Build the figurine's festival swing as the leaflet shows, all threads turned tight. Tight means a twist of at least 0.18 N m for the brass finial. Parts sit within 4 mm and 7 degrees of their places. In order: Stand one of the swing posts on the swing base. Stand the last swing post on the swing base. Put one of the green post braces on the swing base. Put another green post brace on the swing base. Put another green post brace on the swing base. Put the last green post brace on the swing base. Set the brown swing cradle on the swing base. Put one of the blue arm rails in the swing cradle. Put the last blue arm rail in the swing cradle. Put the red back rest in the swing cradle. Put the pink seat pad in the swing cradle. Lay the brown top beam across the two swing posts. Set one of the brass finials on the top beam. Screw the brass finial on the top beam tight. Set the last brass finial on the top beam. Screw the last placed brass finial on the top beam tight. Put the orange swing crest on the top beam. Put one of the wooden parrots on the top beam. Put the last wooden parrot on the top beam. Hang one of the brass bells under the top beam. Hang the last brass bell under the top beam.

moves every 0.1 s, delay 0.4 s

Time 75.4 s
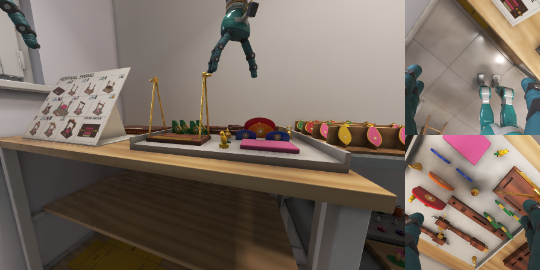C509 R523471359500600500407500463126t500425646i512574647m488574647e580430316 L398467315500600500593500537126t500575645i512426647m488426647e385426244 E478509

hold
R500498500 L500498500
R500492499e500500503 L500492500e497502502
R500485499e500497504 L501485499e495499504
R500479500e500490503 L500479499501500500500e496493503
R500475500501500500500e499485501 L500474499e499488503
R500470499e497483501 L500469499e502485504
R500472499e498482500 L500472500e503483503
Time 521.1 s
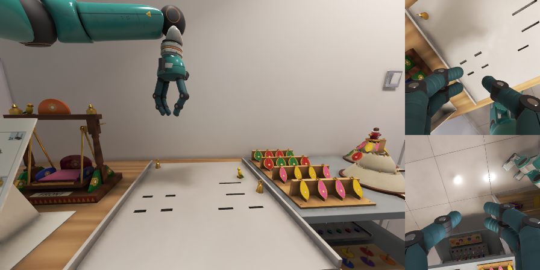C511 R615492198500600500400500509029t500476645i512523646m488523647e565415144 L477506354495600497583503444024t500521645i512480647m488480647e409459328 E546511

L544533513500535498500
L544534512500536498500
L544534512501536498500
L544534512501535498500
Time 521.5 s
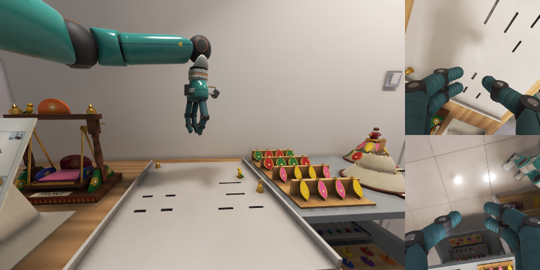C511 R615492198500600500400500509029t500476645i512523646m488523647e565415144 L496520360497600498545500411024t500521645i512480647m488480647e425468335 E546511

L544533513501535498500
L542532512501534498500
L538529511501531498500
L528522509501523499500
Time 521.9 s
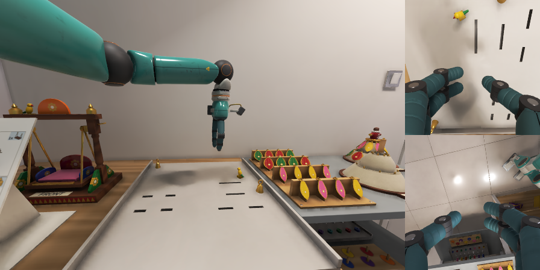C511 R615492198500600500400500509029t500476645i512523646m488523647e565415144 L515535365498600499494499400024t500521645i512480647m488480647e444478337 E546511

L519514506500516499500
L510507503500508499500
hold
L499500501501500500500
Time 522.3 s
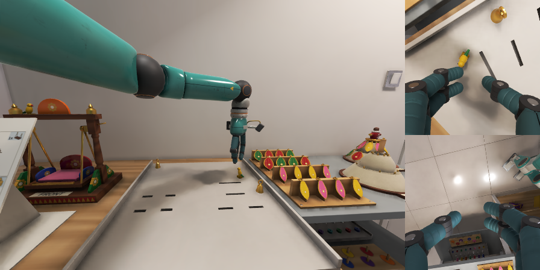C511 R615492198500600500400500509029t500476645i512523646m488523647e565415144 L532548370500600500449500414024t500521645i512480647m488480647e464485334 E546511

hold
L499502500
L498509501
L496517502500501500500
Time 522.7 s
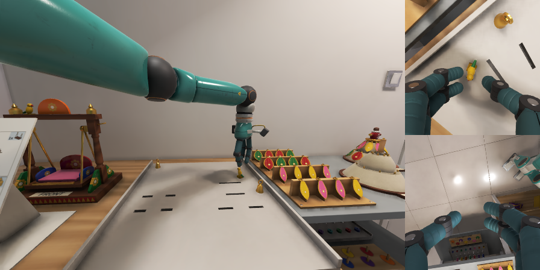C511 R615492198500600500400500509029t500476645i512523646m488523647e565415144 L535551371501600500441500420024t500521645i512480647m488480647e471487331 E546511

L497522501
L499522500
L500518500
L500512500
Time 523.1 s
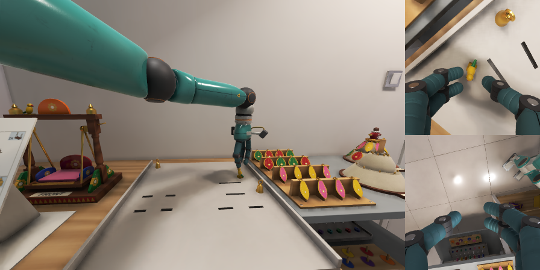C511 R615492198500600500400500509029t500476645i512523646m488523647e565415144 L535554371500600500441500420024t500521645i512480647m488480647e471488332 E546511

L500506500
hold
hold
Lt500496500i500505500m500504500
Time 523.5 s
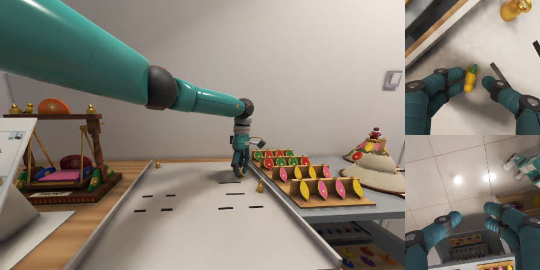C511 R615492198500600500400500509029t500476645i512523646m488523647e565415144 L534562371500600500440500420024t500521645i512480647m488480647e472492331 E546511

Lt500495500i500506500m500505500
Lt500495500m500505500
Lt500495500i500506500m500505500
Lt500495500i500506500m500505500
Lt500495500i500506500m500505500
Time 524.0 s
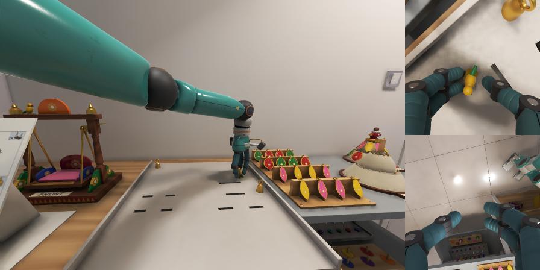C511 R615492198500600500400500509029t500476645i512523646m488523647e565415144 L534563371501600500440501420023t500521645i512481647m488481647e472493330 E546511

Lt500495500i500506500m500505500
Lt500500499i500501499m500505500
Lt500501500m500505500
Lt500496498i500505498m500502499
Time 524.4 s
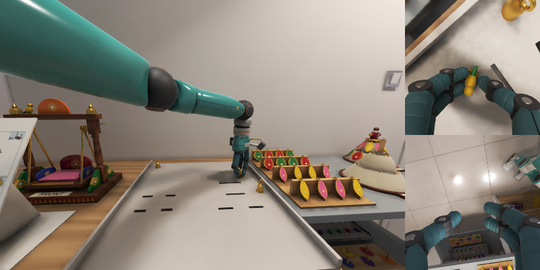C511 R615492198500600500400500509029t500476645i512523646m488523647e565415144 L534563371501600500440501420010t500514645i512488647m488487647e472493330 E546511

Lt500491497i500507498m500502498
Lt500492498i500505499m500501499
Lt500494498
Li500506498m500502499
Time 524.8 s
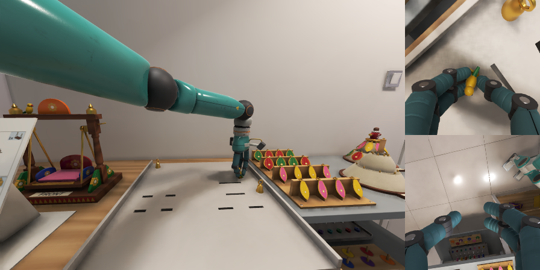C511 R615492198500600500400500509029t500476645i512523646m488523647e565415144 L534563371501600500440501420006t500513646i512490647m488492647e472493330 E546511

Li500507497
hold
hold
hold
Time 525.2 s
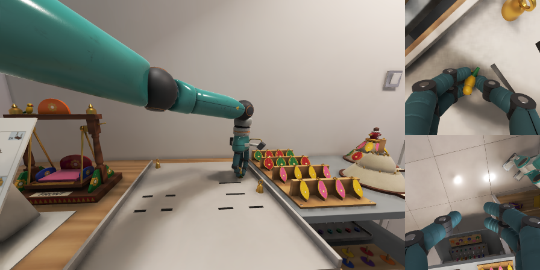C511 R615492198500600500400500509029t500476645i512523646m488523647e565415144 L534563371501600500440501420003t500511645i512490647m488491647e472493330 E546511

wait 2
Lm500502499
Li500507497
Lt500494498
hold
Li500508497
L500499500m500503499
L500493500
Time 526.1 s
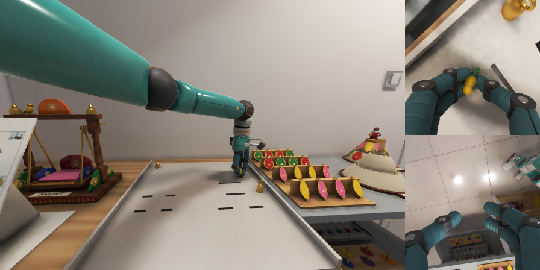C511 R615492198500600500400500509029t500476645i512523646m488523647e565415144 L534563371501600500440501420002t500511645i512490647m488492646e472493330 E546511

L499486500
L492482499500498500500
L481481498500495500500
L468478497500493500500
L458475496500491499500
L453474495500489499500
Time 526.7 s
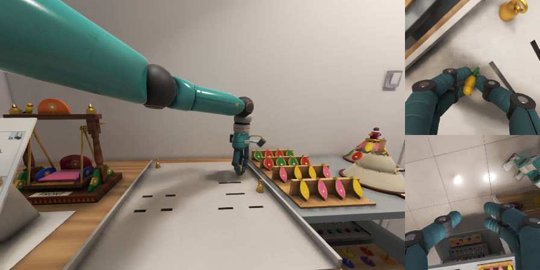C511 R615492198500600500400500509029t500476645i512523646m488523647e565415144 L533559371501600500440501420002t500511645i512490647m488492646e471491331 E546511

L452473495499488499500
L452473495499488499500
L452472495499489499500
L452472494500489499500
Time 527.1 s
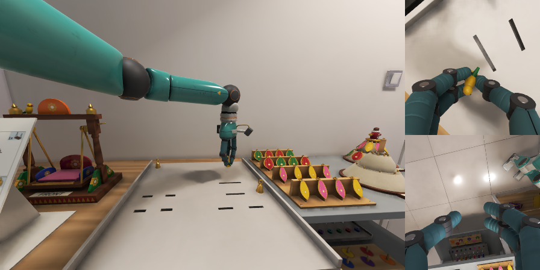C511 R615492198500600500400500509029t500476645i512523646m488523647e565415144 L519549370502600501450502413002t500511645i512490647m488492646e454486336 E546511

L452472495500489499500
L452473495499488499500
L452473495499488499500
L452472495499489499500
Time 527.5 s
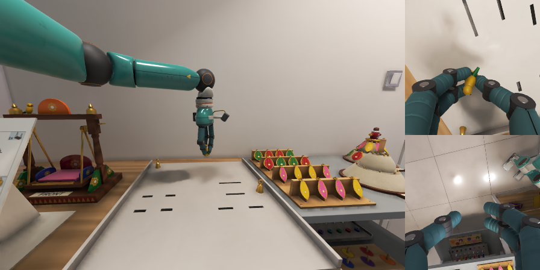C511 R615492198500600500400500509029t500476645i512523646m488523647e565415144 L498537368503600501465503406002t500511645i512490647m488492646e431478336 E546511

L452472495500489499500
L452472496500489499500
L452473496499489499500
L452473495499488499500
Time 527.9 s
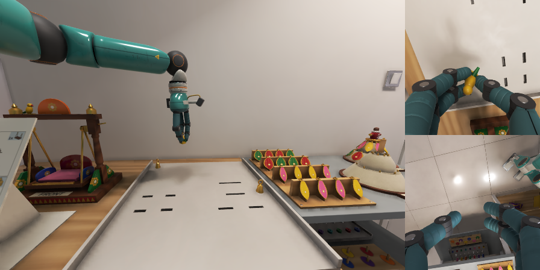C511 R615492198500600500400500509029t500476645i512523646m488523647e565415144 L478526365505600502482503402002t500511645i512490647m488492646e411467330 E546511

L452472495500488499500
L452472495500489499500
L452473495500489499500e481479466
L452473495500489499500
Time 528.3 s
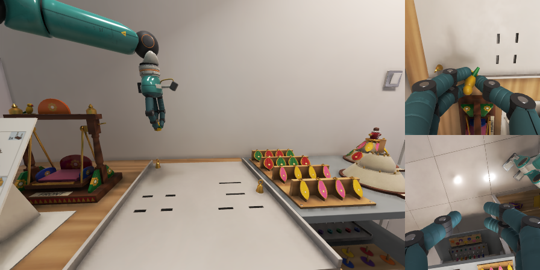C511 R615492198500600500400500509029t500476645i512523646m488523647e565415144 L457514364506600503499503400002t500511645i512490647m488492646e396454318 E546511

L452472495499488499500
L452473495499488500500
L453472496500489500500
L452474495500489499500
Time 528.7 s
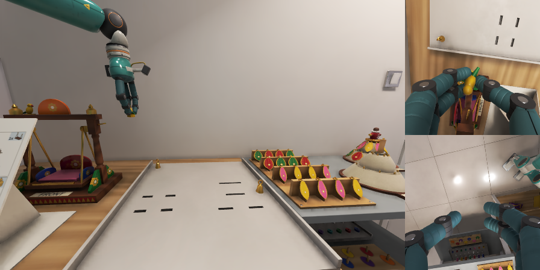C511 R615492198500600500400500509029t500476645i512523646m488523647e565415144 L436502361508600505516503401002t500511645i512490647m488492646e386443302 E546511

L452479495500487499500t500494497m500501500
L458498496500486499500
L468517497500485499500
L483524498500489499500
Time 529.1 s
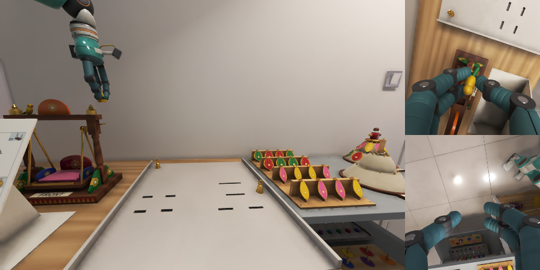C511 R615493198500600500400500509029t500476645i512523646m488523647e565415144 L416490359508600505533502406002t500511645i512490647m488492646e381437289 E546511

L494521500500494499500
L499512500500497500500
hold
hold
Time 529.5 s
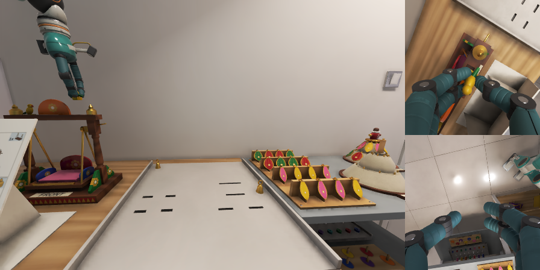C511 R615493198500600500400500509029t500476645i512523646m488523647e566415144 L400492358509599507552501414002t500510645i512490647m488492646e379435281 E546511

hold
L501505500503498505500
L502510500507495509500i500509497m500503499
L504511499509494510500
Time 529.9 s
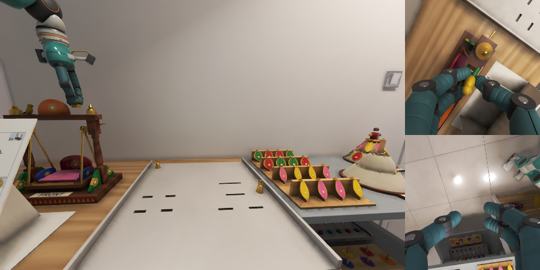C511 R615493198500600500400500509029t500476645i512523646m488523647e565415144 L399496358509599507555501416002t500510645i512490647m488492646e378435280 E546511

L503509498508495510500e503494492
L502506499505497506500
hold
hold
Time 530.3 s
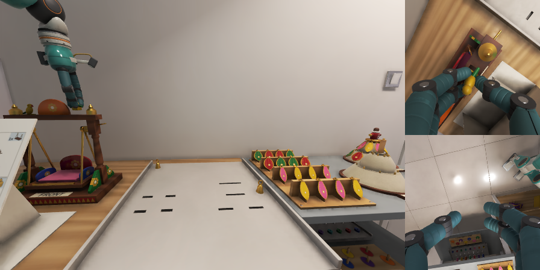C511 R615493198500600500400500509029t500476645i512523646m488523647e565415144 L399499358500599514558511419002t500510645i512490647m488492646e379433278 E546511

hold
L500501500
L500502500499501500500
L500504501498502500500
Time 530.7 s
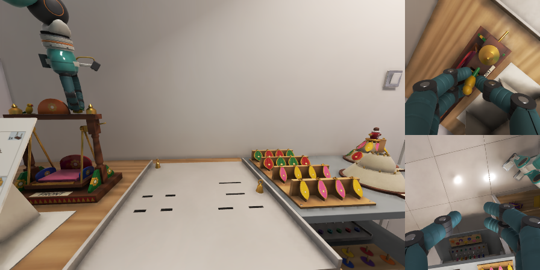C511 R615492198500600500400500509029t500476645i512523646m488523647e565415144 L400500358493598520560520423002t500511645i512491647m488492646e380431276 E546511

L501504500
L501502499499501500500
L501501499496501497500
L499501501493500493500
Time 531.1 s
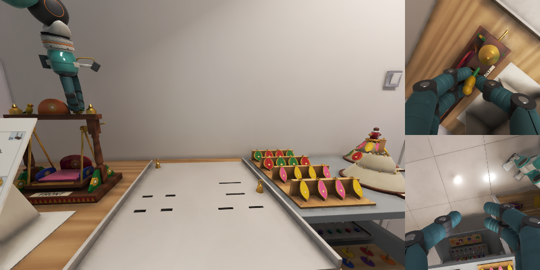C511 R615492198500600500400500509029t500476645i512523646m488523647e565415144 L400501358493598519559520422002t500511645i512491647m488492646e379431276 E546511

L497502502492500491500
L497503503491500490500
L498503502494500493500
L498503502
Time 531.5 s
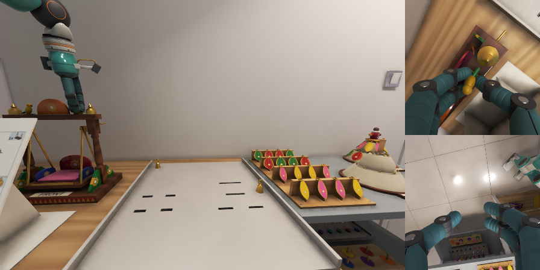C511 R615492198500600500400500509029t500476645i512523646m488523647e565415144 L400502357496599515558514420002t500510645i512491647m488492646e379432278 E546511

L499502500
hold
hold
hold
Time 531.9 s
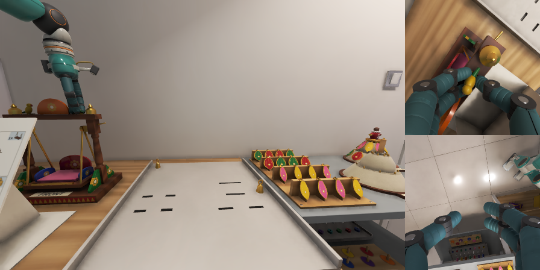C511 R615492198500600500400500509029t500476645i512523646m488523647e565415144 L399503358508600505559499420002t500510645i512491647m488493646e379435282 E546511

hold
hold
hold
Lt500495499i500508497m500501500
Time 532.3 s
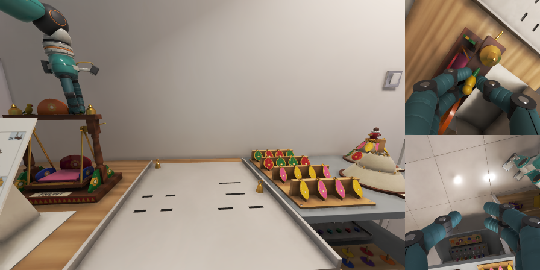C511 R615492198500600500400500509029t500476645i512523646m488523647e565415144 L399503358507600505559500420002t500511645i512491647m488493646e379435283 E546511

Lt500498499i500503499m500501500
Lt500500499i500499500m500499500
Lt500501500i500498500m500498500
Lt500503500i500497500m500496500
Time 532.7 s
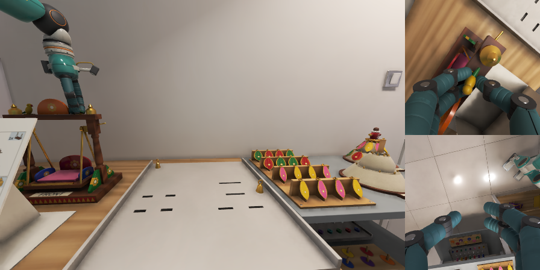C511 R615492198500600500400500509029t500476645i512523646m488523647e565415144 L399503358507600505559500420002t500511645i512491647m488493646e379435283 E546511

Lt500504500i500496500m500495500
Lt500510500i500489500m500488501
Lt500507500i500488499m500486501
Li500489499m500486501
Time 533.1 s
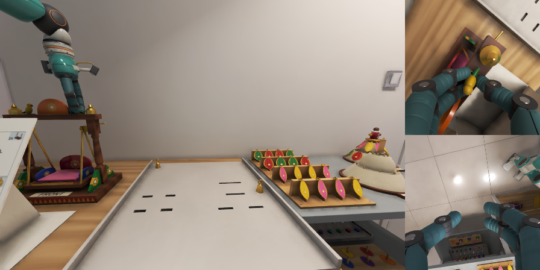C511 R615492198500600500400500509029t500476645i512523646m488523647e565415144 L399503358507600505559500420004t500512645i512489647m488492646e379435283 E546511

Li500495499m500488501
Li500501500m500490502
hold
hold
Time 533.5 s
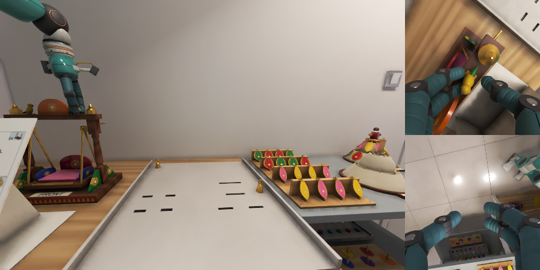C511 R615492198500600500400500509029t500476645i512523646m488523647e565415144 L399503358507600505559500420022t500521645i512480647m488484645e379435283 E546511

L499495501m500494502
L499486501i500501500
L503477503m500501501
L509473506t500503500i500498500m500502500
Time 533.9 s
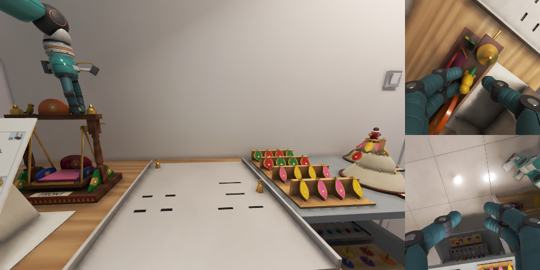C511 R615492198500600500400500509029t500476645i512523646m488523647e565415144 L399503358507600505559500420025t500521645i512479646m488478645e379435283 E546511

L521477515499501501500m500503499
L532484525499502501500m500502499
L540491531499502501500
L542495533499502501500i500499500
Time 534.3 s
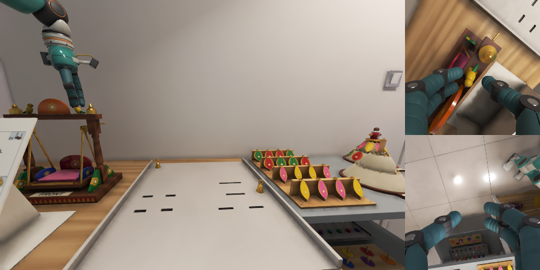C511 R615492198500600500400500509029t500476645i512523646m488523647e565415144 L400496359507600505560500420027t500521645i512480646m488474647e379435282 E546511

L540507531500502501500
L537522528500502501500
L530536523500502502500
L524544518500502502500
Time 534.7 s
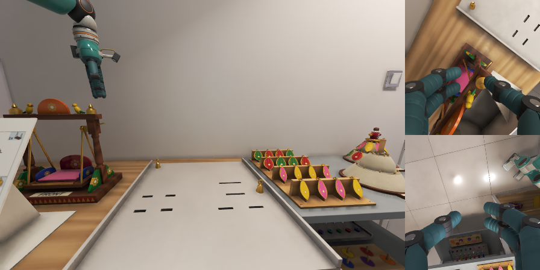C511 R615492198500600500400500509029t500476645i512523646m488523647e565415144 L414490369506600503558499418030t500524645i512478646m488476646e384438295 E546511

L519548515500502501500
L518550514499502501500
L518550514
L519550514500502501500
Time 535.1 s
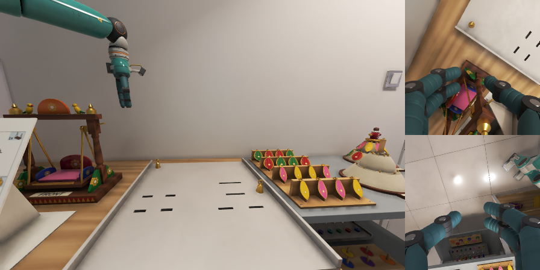C511 R615492198500600500400500509029t500476645i512523646m488523647e565415144 L429500380504600502555500416030t500524645i512477646m488476646e391448312 E546511

L518549514500502501500
L518549513500502501500e519526517
L517547513500502501500
L516543512
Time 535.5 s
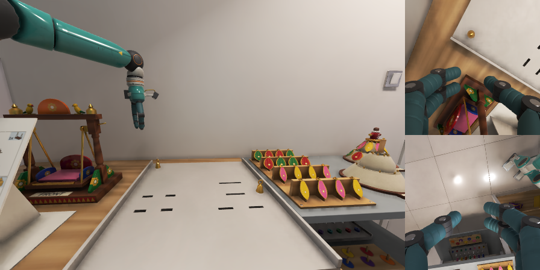C511 R615492198500600500400500509029t500476645i512523646m488523647e565415144 L436522387502600501553499415030t500524645i512477646m488476646e397458320 E546511

L513535510500501501500
L509524507
L505512504
L501504501
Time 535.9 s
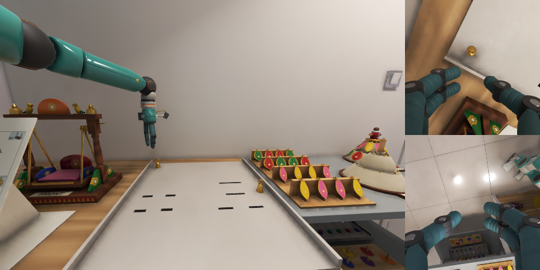C511 R615492198500600500400500509029t500476645i512523646m488523647e565415144 L444542392501600500550500414030t500524645i512477646m488476646e405470328 E546511

hold
hold
L501507499500499500500
L501514498
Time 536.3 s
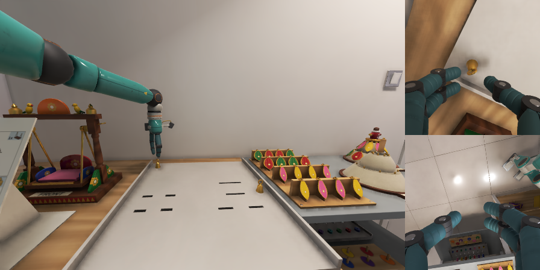C511 R615492198500600500400500509029t500476645i512523646m488523647e565415144 L447551395500600500550500413030t500524645i512477646m488476646e411478331 E546511

L501520498500499500500
L501521499500499500500
L500520499
L500516500500499500500
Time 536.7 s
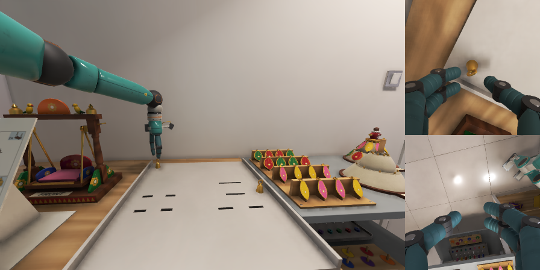C511 R615492198500600500400500509029t500476645i512523646m488523647e565415144 L448553395500600500551500414030t500524645i512477646m488476646e411478331 E546511

L500511500
L500508500
L500505500
hold
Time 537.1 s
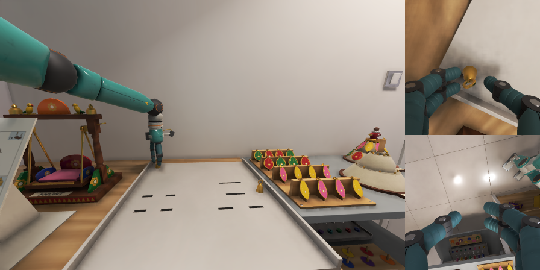C511 R615492198500600500400500509029t500476645i512523646m488523647e565415144 L448562394500600500551500414030t500524645i512477646m488476646e412482331 E546511

hold
Lt500496500i500504500m500504500
Lt500488500i500512500m500512500
hold
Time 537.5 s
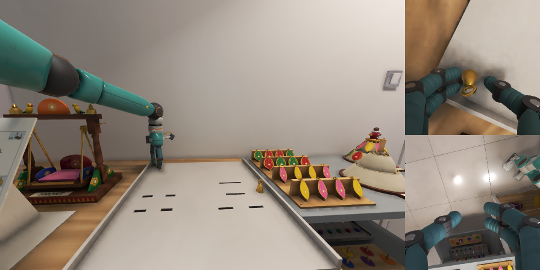C511 R615492198500600500400500509029t500476645i512523646m488523647e565415144 L448564394500600500552500415030t500524645i512477646m488476646e413484331 E546511

Lt500499500i500501500m500501500
Lt500495499i500504499m500504499
Lt500492497i500506498m500506498
hold
hold
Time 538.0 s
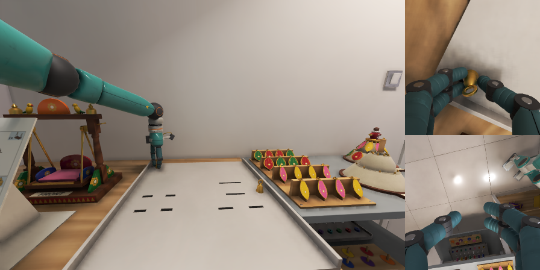C511 R615492198500600500400500509029t500476645i512523646m488523647e565415144 L448564394500600500552500415011t500514646i512486647m488486647e413484331 E546511

Li500506498
hold
hold
hold
